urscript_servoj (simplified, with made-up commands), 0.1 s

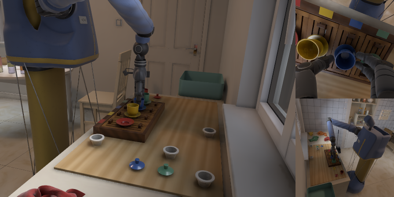R joints 100 45 -120 133 -68 -9 73, 527 -221 104, 0 1 -100, -18 98 1, 63, tips 0 -43 176, 15 42 178, -15 42 178. Torso joints 763. Base. Camera 761 -1348 475, -16 94 -30, 98 18 4
servoj([1.7532, 0.7917, -2.0943, 2.3179, -1.1888, -0.1642, 1.2777])
rq_move(150)
set_thumb([0.000, -0.043, 0.176])
set_index([0.015, 0.042, 0.178])
set_middle([-0.015, 0.042, 0.178])
set_torso([0.763])
set_base([0.000, 0.000, 0.0000])

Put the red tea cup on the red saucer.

rq_move(143)
set_thumb([0.000, -0.045, 0.176])
set_index([0.015, 0.044, 0.178])
set_middle([-0.015, 0.044, 0.178])
